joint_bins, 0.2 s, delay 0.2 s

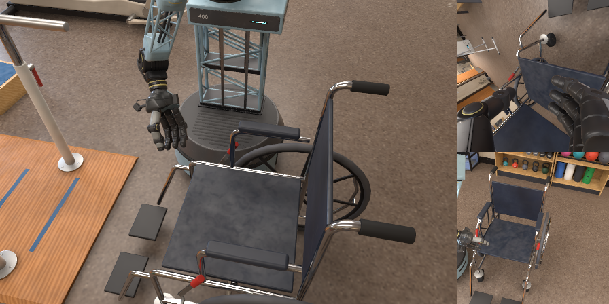R joints -7 58 -32 136 -47 -72 -135, 612 -74 691, 66 31 -68, -75 19 -63, 67, tips 0 -46 176, 30 44 178, 0 44 178, -30 44 178. Torso joints 421. Camera 1340 286 1523, -65 -14 -74, -21 98 0

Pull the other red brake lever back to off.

done
